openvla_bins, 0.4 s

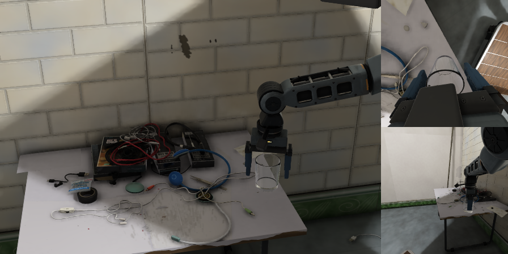R 213 122 1509, 2 88 47, 99 6 -16, 94. Camera 1275, -2 -89 -46

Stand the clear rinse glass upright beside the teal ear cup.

128 128 128 128 128 128 146
